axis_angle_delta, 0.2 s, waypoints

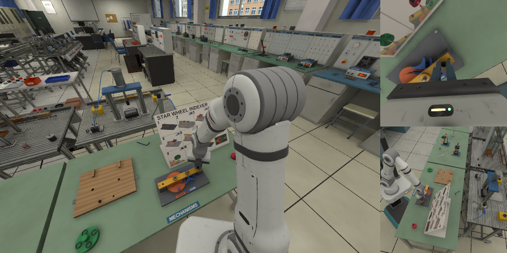R 402 168 81, 0 0 -100, -1 -100 0, 12. Base. Camera 7 161 715, 75 10 -65, 13 -99 0

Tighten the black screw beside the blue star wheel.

position: 0.0 0.0 0.0; rotation: 0.00 0.00 -1.00 28.0; gripper: 0.0
base: 0.0 0.0 0.0
